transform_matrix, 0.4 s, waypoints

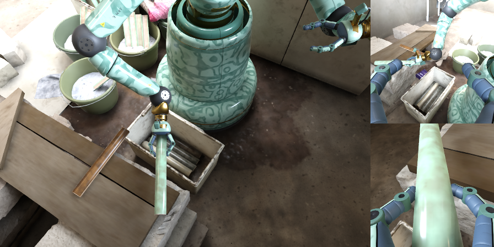R 437 -280 393, 90 -22 -38, -25 -97 -4, 25, tips 0 -17 95, 0 19 96. L 389 100 704, -23 -96 -18, -97 24 -4, 54, tips 0 33 96, 0 -32 97. Camera 753 -265 1136, -47 9 -88, 25 97 -3
right matrix: 0.363 -0.250 0.898 0.437 -0.127 -0.968 -0.218 -0.280 0.923 -0.035 -0.383 0.393; gripper: 0.025; thumb: 0.000 -0.017 0.095; index: 0.000 0.019 0.096
left matrix: -0.080 -0.969 -0.232 0.389 -0.162 0.243 -0.957 0.100 0.984 -0.039 -0.176 0.704; gripper: 0.054; thumb: 0.000 0.033 0.096; index: 0.000 -0.032 0.097

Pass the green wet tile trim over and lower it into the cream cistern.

right matrix: 0.313 0.052 0.948 0.425 -0.025 -0.998 0.063 -0.235 0.950 -0.044 -0.311 0.387; gripper: 0.010; thumb: 0.000 0.012 0.077; index: 0.000 -0.022 0.064
left matrix: -0.092 -0.968 -0.234 0.390 -0.188 0.248 -0.950 0.096 0.978 -0.043 -0.204 0.696; thumb: 0.000 0.032 0.096
